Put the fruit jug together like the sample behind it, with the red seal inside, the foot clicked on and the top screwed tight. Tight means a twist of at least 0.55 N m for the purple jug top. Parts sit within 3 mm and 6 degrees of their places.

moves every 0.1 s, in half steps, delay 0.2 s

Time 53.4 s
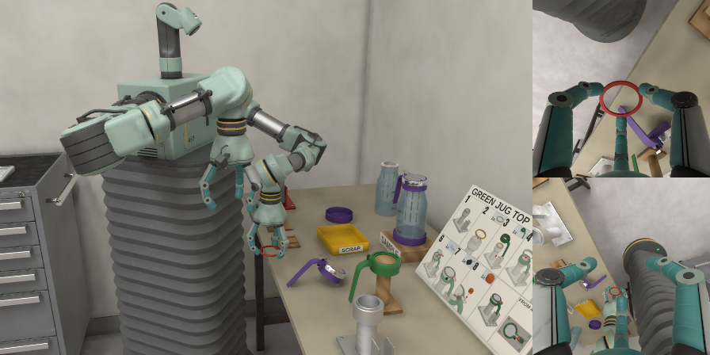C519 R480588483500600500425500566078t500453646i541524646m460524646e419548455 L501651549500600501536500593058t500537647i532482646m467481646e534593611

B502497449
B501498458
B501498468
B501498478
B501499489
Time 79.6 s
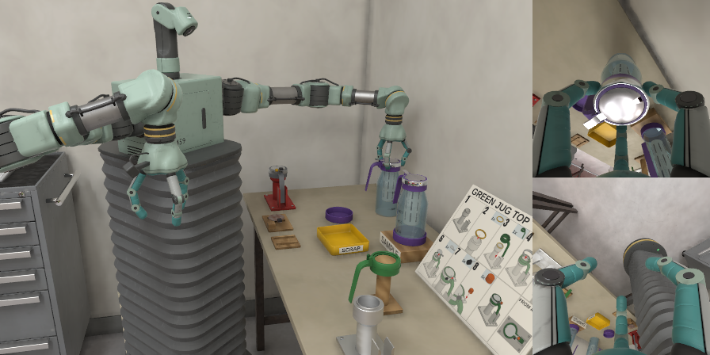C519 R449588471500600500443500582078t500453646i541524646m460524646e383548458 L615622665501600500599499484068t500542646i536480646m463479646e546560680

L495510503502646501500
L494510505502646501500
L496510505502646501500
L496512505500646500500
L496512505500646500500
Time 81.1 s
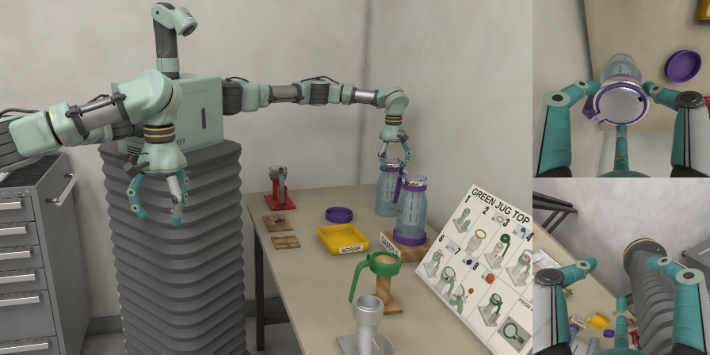C519 R449588471500600500443500582078t500453646i541524646m460524646e383548458 L615623664501600499426500433068t500542646i536480646m463479645e546558680

L498498508
L498490508
L498488508502494501500
L498488506500484500500
L496488501500462500500
L494490498501436498500
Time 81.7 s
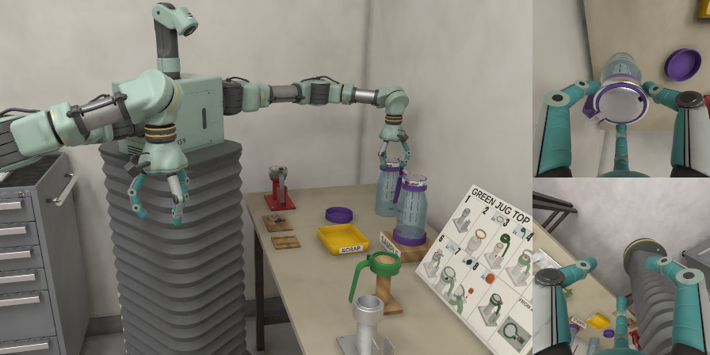C519 R450588472500600500443500582078t500453646i541524646m460524646e383548458 L615622665500600500426500432068t500542646i537480646m463479646e546558680

L494492498501406498500
L496494499500382500500
L498494499498366499500
L498496499498360499500
L496494499500358500500
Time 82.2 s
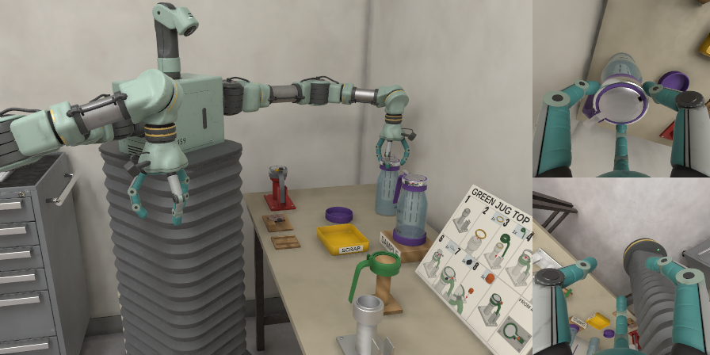C519 R450587472500600500443500582078t500453646i541524646m460524646e383548458 L615622666500600500465500406068t500542646i537480646m463479646e546558681

L496494501500356500500
L496494499500356500500
L494494498500354500500
L494494498500356500500
L496494499500356500500
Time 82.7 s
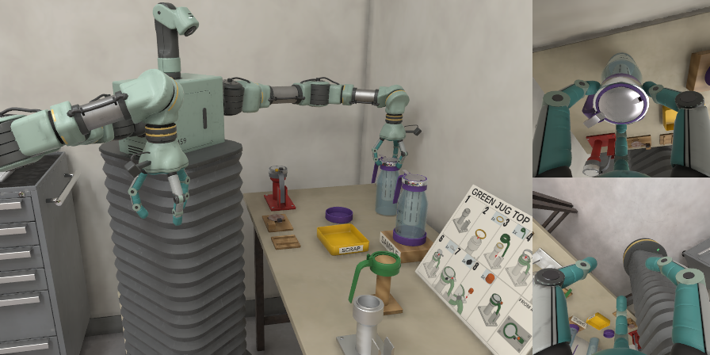C519 R450587472500600500443500582078t500453646i541524646m460524646e383548458 L615622666500600500566500425068t500542646i537480646m463479646e546560681

L496496501500356500500
L496496499500356500500
L496496499500354500500e502500494
L496494499501356498500
L496494499501356498500
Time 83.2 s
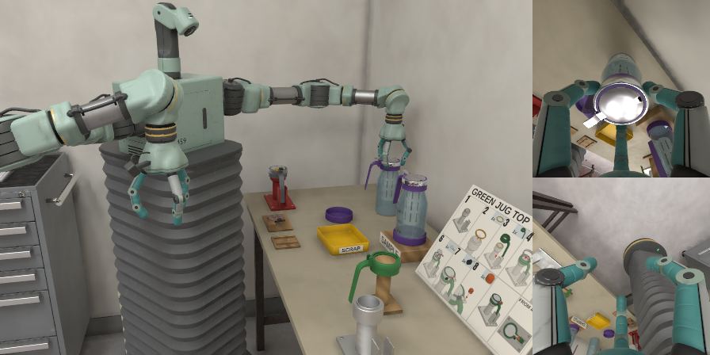C519 R450587472500600500443500582078t500453646i541524646m460524646e383548458 L615622666500600500600500505068t500542646i537480646m463479646e546561681

L496494501500356500500
L496494501498354499500
L496494499498354499500
L496494499500356500500
L496494499500356500500
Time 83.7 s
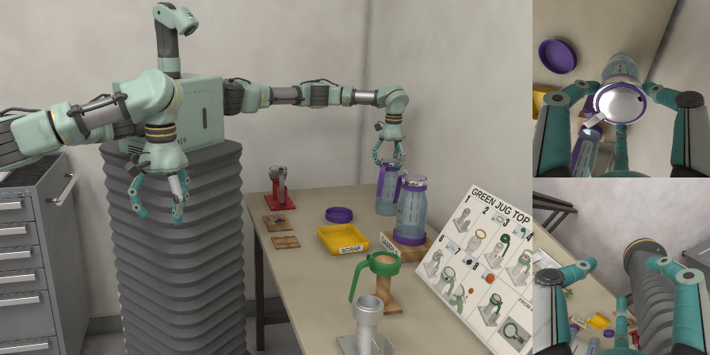C519 R450587472500600500443500582078t500453646i541524646m460524646e383548458 L615622666500600500550500587068t500542646i537480646m463479646e545561681

L496496499500356500500
L496496499500356500500
L496494499498356499500
L496494501498358499500
L496494501500372500500t500477494i469515489
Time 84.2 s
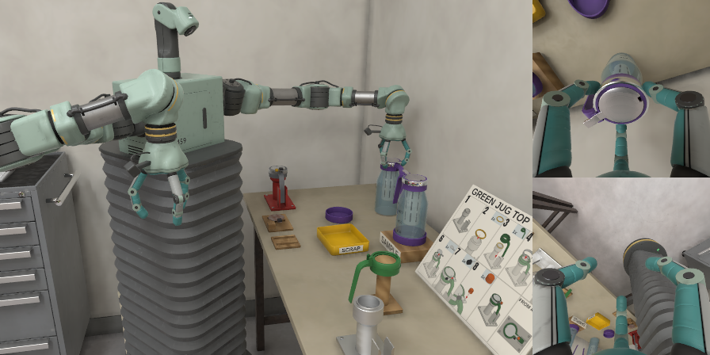C519 R450587472500600500443500582078t500453646i541524646m460524646e383548458 L615622665500600500454500589068t500542646i537480646m463479646e546562680

L496494501500394500500
L496494499500424500500
L496496499501452498500
L496506499501474498500
L496516499500492500500
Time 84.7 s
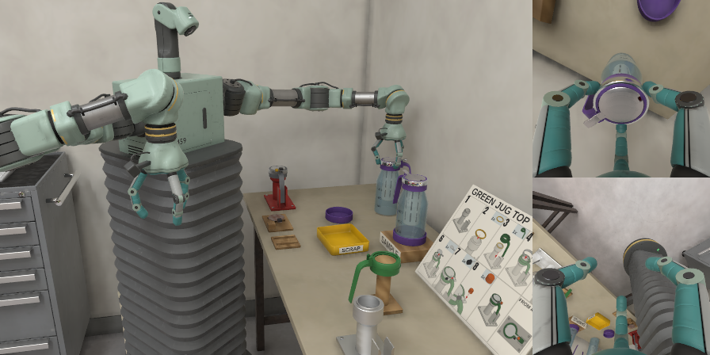C519 R450587472500600500443500582078t500453646i541524646m460524646e383548458 L615622666500600500402500522068t500542646i536480646m463479646e546564680

L496516499500518500500
L496512499500546500500
L498512499500582500500
L498512499500612500500
L498510499502632501500
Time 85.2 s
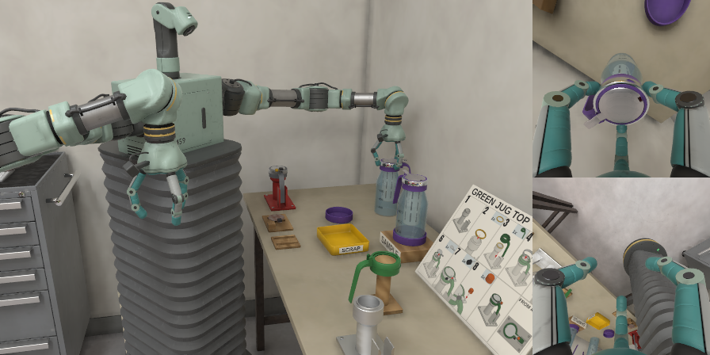C519 R449588471500600500443500582078t500453646i541524646m460524646e383548458 L615623666501600500404501528068t500542646i536479646m462479646e545564680

L498510499502642501500
L498512499502644501500t500476494i471517489
L498512499502644501500
L501510498502646501500
L499512498502646501500
